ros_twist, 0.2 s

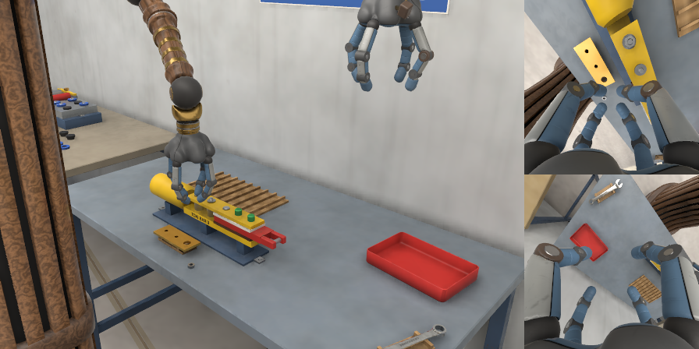R 569 -378 525, 0 0 -100, 0 100 0, 102, tips 0 -61 179, 61 0 179, 0 61 179, -61 0 179. L 397 80 167, 0 0 -100, 96 29 0, 33, tips 0 26 178, 26 0 179, 0 -27 179, -27 0 179. Base. Camera -339 -927 735, 65 65 -38, 71 -71 0

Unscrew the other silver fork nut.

right_twist: {linear: {x: 0.000, y: 0.000, z: 0.000}, angular: {x: 0.00, y: 0.00, z: 0.00}}
right_gripper: {position: 0.102}
right_thumb: {thumb_x: 0.000, thumb_y: 0.000, thumb_z: 0.000}
right_index: {index_x: 0.000, index_y: 0.000, index_z: 0.000}
right_middle: {middle_x: 0.000, middle_y: 0.000, middle_z: 0.000}
right_ring: {ring_x: 0.000, ring_y: 0.000, ring_z: 0.000}
left_twist: {linear: {x: 0.082, y: 0.084, z: 0.005}, angular: {x: -0.01, y: -0.01, z: -1.98}}
left_gripper: {position: 0.033}
left_thumb: {thumb_x: 0.000, thumb_y: 0.000, thumb_z: 0.000}
left_index: {index_x: 0.000, index_y: 0.000, index_z: 0.000}
left_middle: {middle_x: 0.000, middle_y: 0.000, middle_z: 0.000}
left_ring: {ring_x: 0.000, ring_y: 0.000, ring_z: 0.000}
cmd_vel: {linear: {x: 0.000, y: 0.000}, angular: {z: 0.00}}
